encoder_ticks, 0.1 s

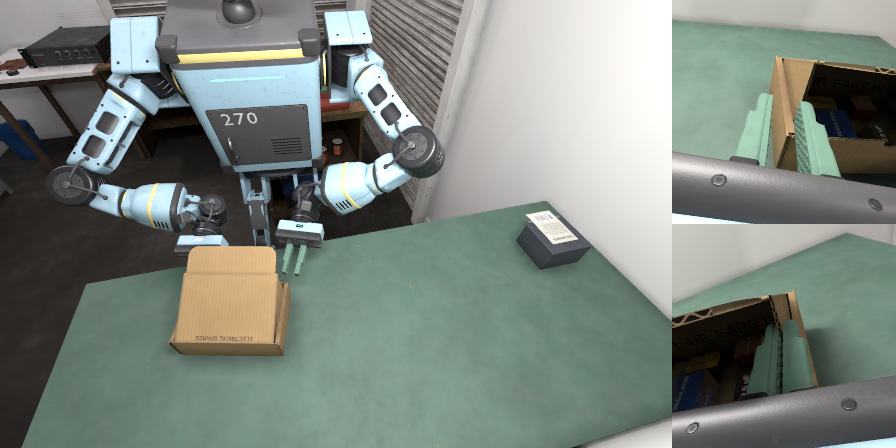R joints 71 38 -104 119 -33 -96 110, 477 -173 98, 97 -14 -18, -15 -99 -5, 2. L joints 94 25 -128 120 -24 -87 118, 469 61 108, 94 -26 -23, -27 -96 -2, 20. Torso joints 471. Base. Camera 884 132 701, -68 6 -73, 11 99 -1
2850,2485,865,3401,1674,960,3294,2,3117,2330,590,3412,1777,1058,3388,20,471,0,0,2048

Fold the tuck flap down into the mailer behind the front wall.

2850,2485,865,3401,1670,958,3295,0,3153,2474,581,3461,1687,1293,3291,20,471,0,0,2048
